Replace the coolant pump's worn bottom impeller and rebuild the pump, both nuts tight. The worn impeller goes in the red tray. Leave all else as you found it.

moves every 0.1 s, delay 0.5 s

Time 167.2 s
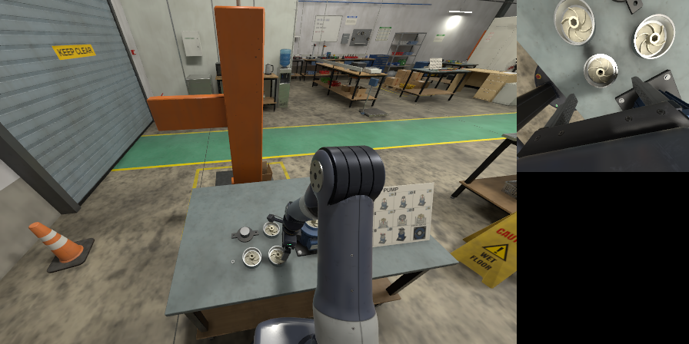C538 R529681349492600500505500600104e539547307

hold
hold
hold
hold
R501500499
hold
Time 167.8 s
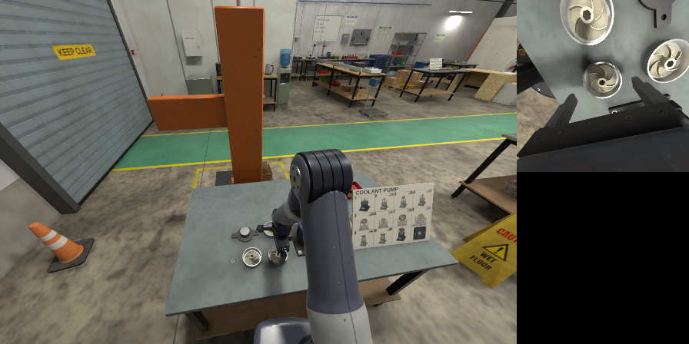C538 R525688349500600500484500599104e532553313

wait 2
R501510499
R501521498
R501525499
R500522499
R500517499
R500511499
R501507499
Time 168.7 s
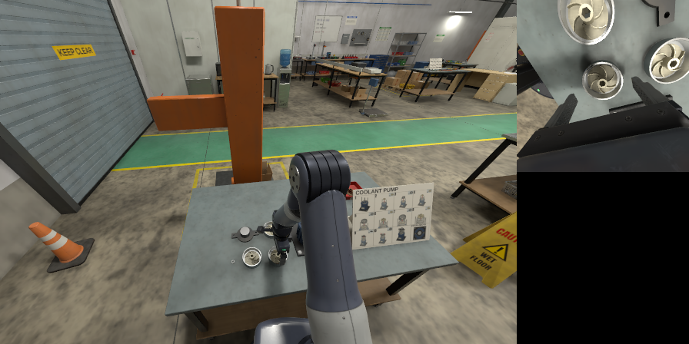C538 R525691349500600500484500599104e531554315

R501504500
hold
hold
hold
hold
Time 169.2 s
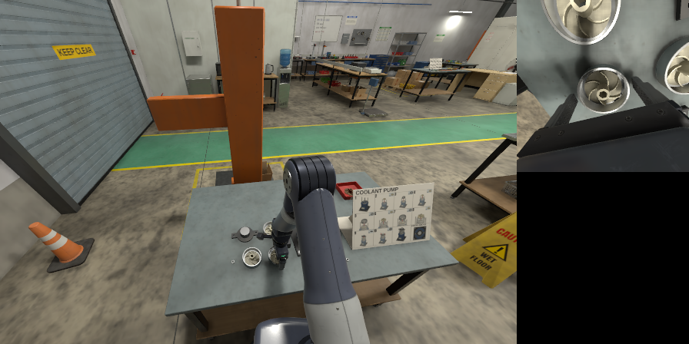C538 R525701348500600500484500599104e530562322

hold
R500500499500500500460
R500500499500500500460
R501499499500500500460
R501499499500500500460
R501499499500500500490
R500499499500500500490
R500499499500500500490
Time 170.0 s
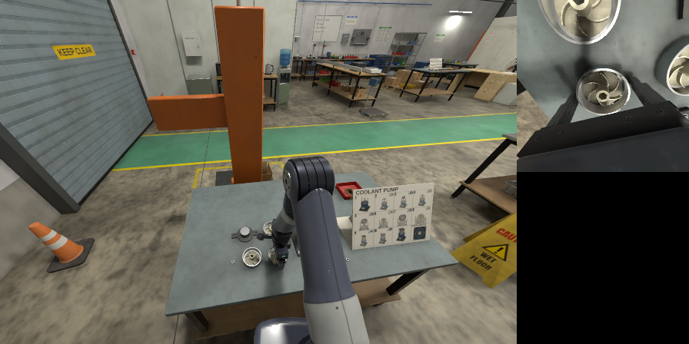C538 R525702348500600500484500599099e530563323

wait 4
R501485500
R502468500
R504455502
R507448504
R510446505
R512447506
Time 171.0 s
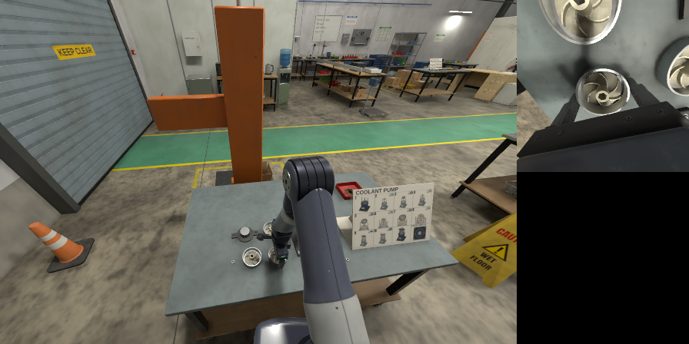C538 R525702348500600500484500599088e530563323

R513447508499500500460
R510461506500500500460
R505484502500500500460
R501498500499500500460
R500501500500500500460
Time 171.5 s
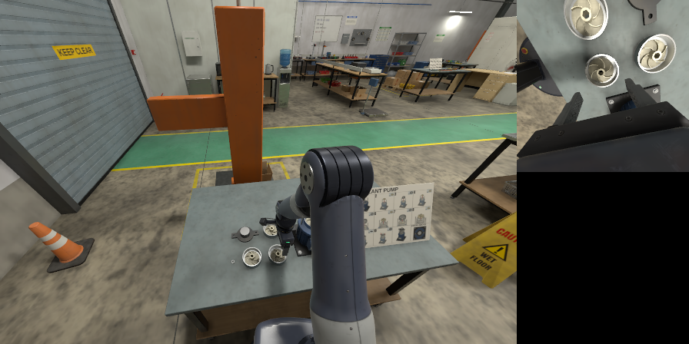C538 R529675350500600500484500599078e535547307

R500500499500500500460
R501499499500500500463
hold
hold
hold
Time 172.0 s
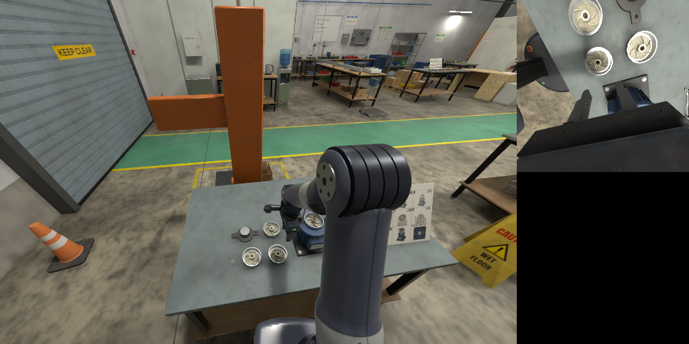C538 R532662352500600500484500599047e538541297

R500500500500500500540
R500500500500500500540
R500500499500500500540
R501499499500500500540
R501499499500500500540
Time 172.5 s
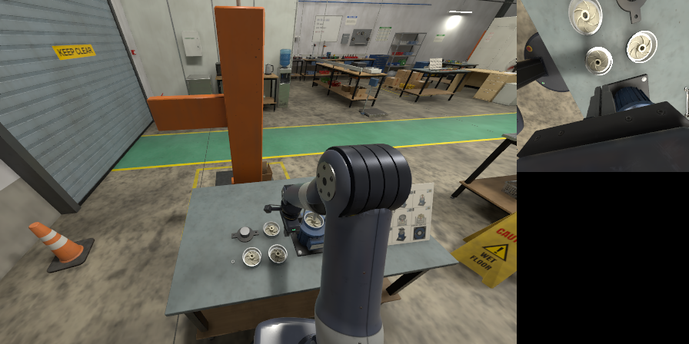C538 R532662352500600500484500599000e538541297

R500499499500500500540
R500500499500500500540
R501500500500500500540
R501500500500500500540
R500499499500500500540
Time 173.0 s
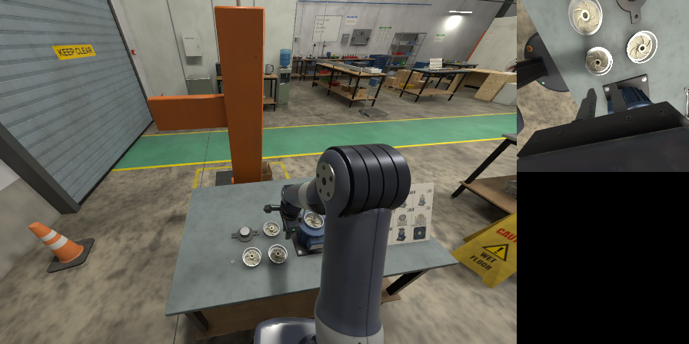C538 R532662352500600500484500599032e538541297

R500499499500500500537
hold
hold
hold
hold
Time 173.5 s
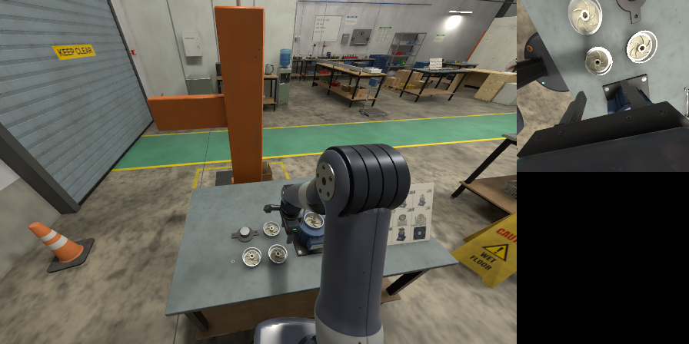C538 R532663352500600500484500599071e538541297

hold
R500502499
R498512498
R495523497
R492533496
R491537495
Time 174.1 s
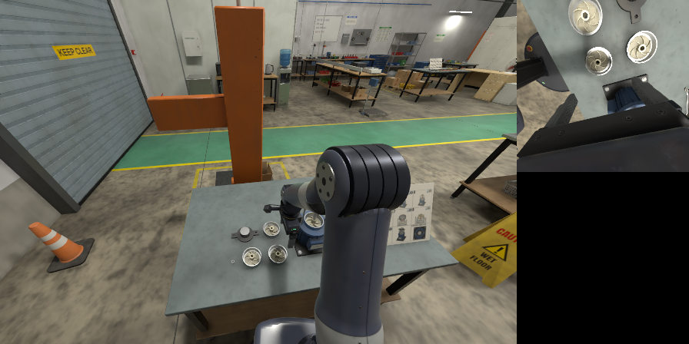C538 R532662352500600500484500599104e538541297

R491537495
R492530496
R494523496
R497516497
R499508499
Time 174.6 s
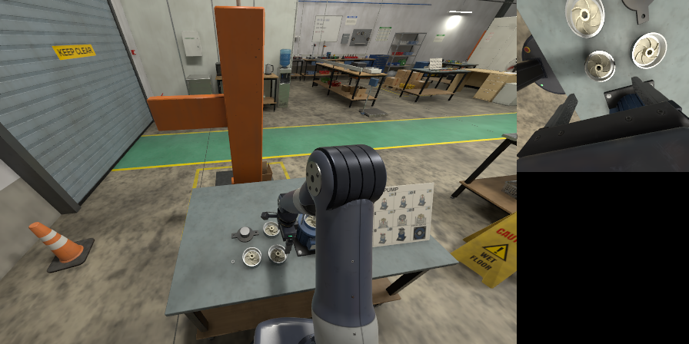C538 R529674351500600500484501599104e536545303

hold
hold
hold
hold
R500510499
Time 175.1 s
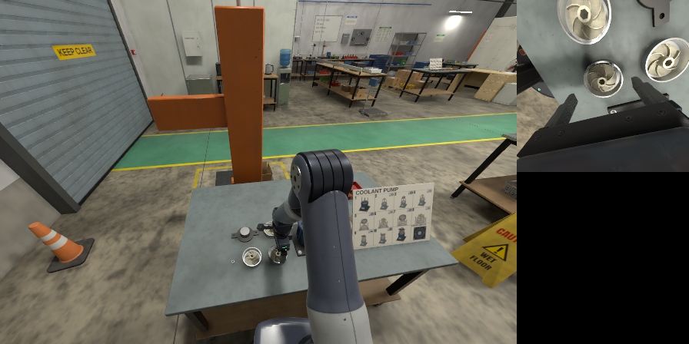C538 R526688350500600499484501599104e532553314

R500520499
R500524500
R500521500
R500516499
R500510499
R501507499
